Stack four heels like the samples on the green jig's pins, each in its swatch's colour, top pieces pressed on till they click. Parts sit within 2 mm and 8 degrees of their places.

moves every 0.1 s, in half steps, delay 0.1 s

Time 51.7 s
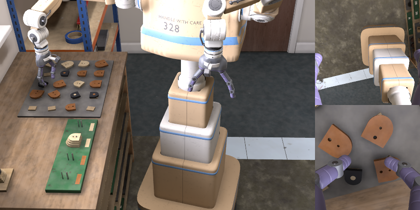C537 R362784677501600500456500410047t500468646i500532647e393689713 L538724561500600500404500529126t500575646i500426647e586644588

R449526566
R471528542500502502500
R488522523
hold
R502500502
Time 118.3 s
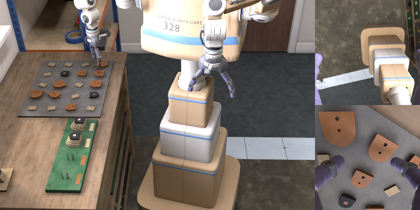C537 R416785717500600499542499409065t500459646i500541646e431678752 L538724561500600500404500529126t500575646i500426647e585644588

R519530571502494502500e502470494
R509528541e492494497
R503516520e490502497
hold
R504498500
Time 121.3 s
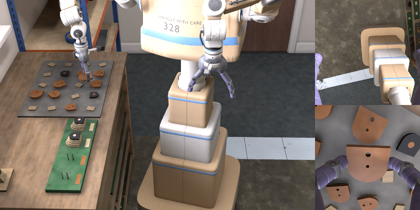C537 R407784682500600500534500406054t500465646i500535647e397675719 L537724561500600500404500529126t500575646i500426647e586644588

R470496372500510502500
R477498373500510502500
R483496373500510502500e484570395
R497496372498510502500e494556386
R511496373498510502500e503534377
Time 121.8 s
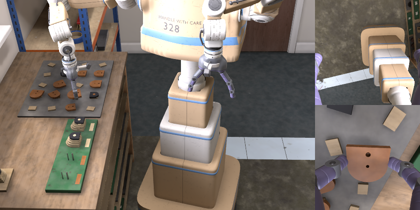C537 R399784645500600500524500403054t500465646i500535647e388695696 L537724561500600500404500529126t500575646i500426647e586644588

R527498374500510502500e512518371
R537496379500510502500e523498372
R545498382500510502500e533482373
R548496392498508502500e541474381
R542496413e541474407
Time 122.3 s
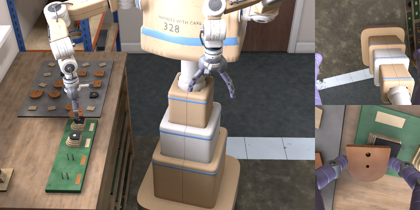C537 R406784614500600501515500401054t500465646i500535647e392698662 L538724561500600500404500529126t500575646i500426647e586644588

R535496433498502500500e539474427
R525496456e530484448
R516496473e522490466
R509496487e512498479
R504496498
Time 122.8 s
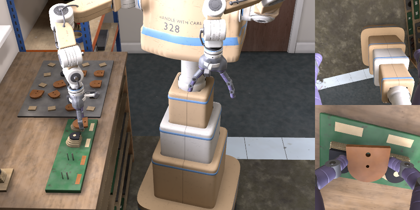C537 R413784597500600500513500401054t500465646i500535647e401692645 L538724561500600500404500529126t500575646i500426647e586644588

hold
hold
hold
B503501499
B508503496
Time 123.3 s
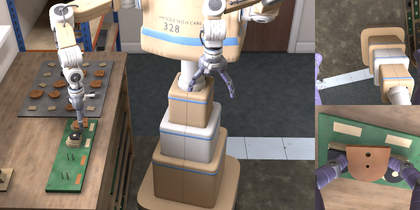C537 R413784597500600500513500401054t500465646i500535647e401692645 L537724561500600500404500529126t500575646i500426647e586644588

B515505494
B521506491
B526508489
B531509487
B535510485
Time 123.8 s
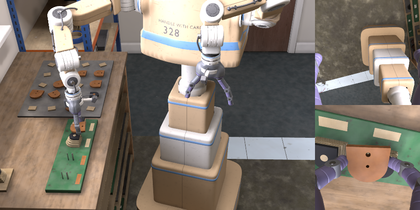C537 R411784590500600500510500400054t500465646i500535647e401692638 L534724550500600500405500532126t500575646i500426647e583644577

B538512483
B539513483
B542513482
B543512482
B543513482
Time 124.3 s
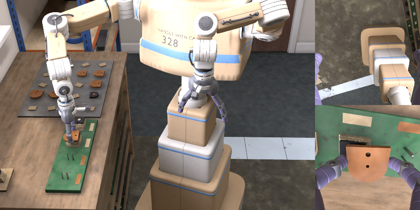C537 R406784576500600500504500400054t500465646i500535647e398692626 L526724528500600500408500538126t500575646i500426647e578644553

B540512483
B538512484
B536511485
B530509487
B526508488
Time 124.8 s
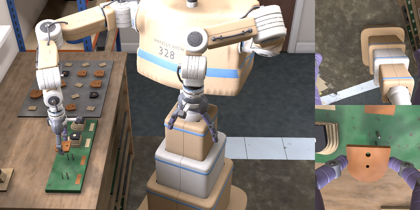C537 R400784563500600500498500400054t500465646i500535647e395692612 L518724509500600500410500543126t500575646i500426647e570644529

B520506491
B515504494
B508503497
hold
hold
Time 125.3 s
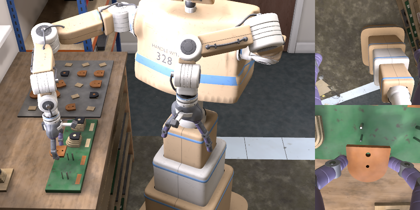C537 R397784557500600500495500400054t500465646i500535647e393692606 L513724499500600500411500546126t500575646i500426647e566644517

hold
hold
hold
hold
hold
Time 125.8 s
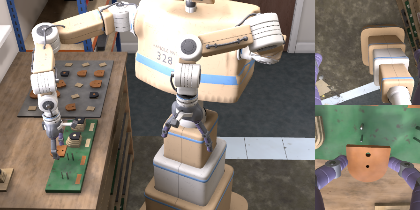C537 R397784557500600500495500400054t500465646i500535647e394692606 L513724499500600500411500546126t500575646i500426647e565644517

R512498505500500502500
R521498508500500504500
R531502510500502506500
R535504511500502506500
R531506510
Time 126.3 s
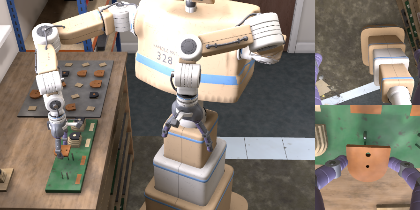C537 R401785558497600500494500400054t500465646i500535647e394693606 L513724499500600500411500546126t500575646i500426647e566644517

R521508506500500502500
R512510503
R506510504
R502510502
R500512502
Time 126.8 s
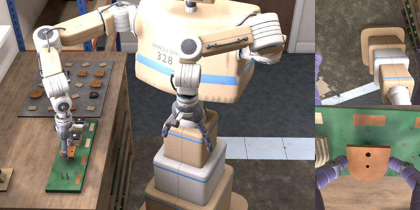C537 R405788559496600500494500400054t500465646i500535647e394695605 L513724499500600500411500546126t500575646i500426647e565644517

R502518502
R502522502
R502524502
R504524502t500504499i500493499
R504516502t500502500i500498500
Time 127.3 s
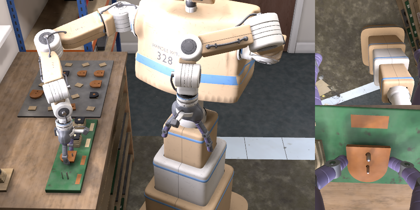C537 R405794559496600500494500400054t500465646i500535647e395698604 L513724499500600500411500546126t500575646i500426647e565644517

R502506502t500499500i500501500
R502500502t500497500i500503500
R502500502t500496500i500505500
hold
hold
R502482502i500505501
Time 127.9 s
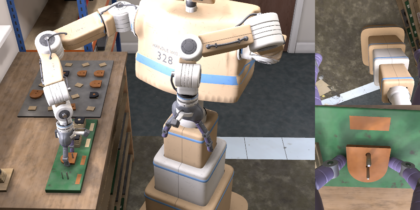C537 R405796559496600500494500400059t500461646i500536646e395700604 L513724499500600500411500546126t500575646i500426647e565644517

R502462504t500499500i500504501
R501440520i500501500e487466517
R501432546t500501500i500498500e479448536
R500454584e472458560
R500482614
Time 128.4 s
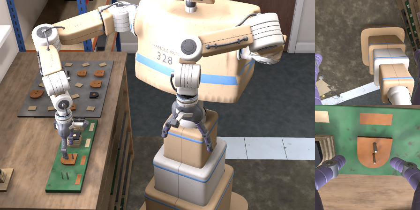C537 R404786564495600500494499400063t500460646i500540647e392693609 L513724499500600500411500546126t500575646i500426647e565644517

R499496626502500498500
R498498631
R499498628502500498500
R499498628
R499498628500500498500
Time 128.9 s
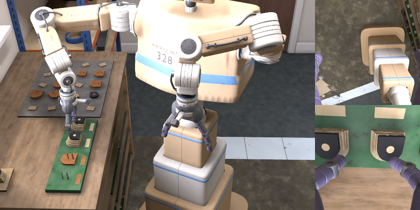C537 R404784596496600500494500400061t500461646i500539647e387691639 L513724499500600500411500546126t500575646i500426647e565644517

R500496630
R500496630502500498500
R501498626
R505498628e588492630
R514498629e605492625
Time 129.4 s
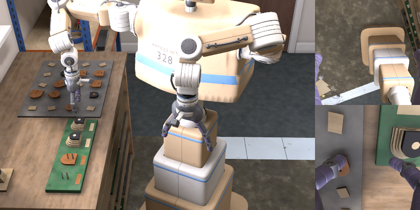C537 R404784630498600500495500400061t500461646i500539647e399690677 L513724499500600500411500546126t500575646i500426647e565644517

R523498625500500498500
R532496628
R539498625
R545500617e610448544
R540512609500500498500e578438522
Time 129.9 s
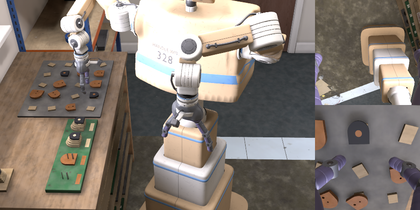C537 R409784660499600499495499400061t500461646i500539647e431685704 L513724499500600500411500546126t500575646i500426647e565644517

R529522594e538450505
R517528569e512476499
R509526541e494492496
R505516520e490498497
R504504506502500502500
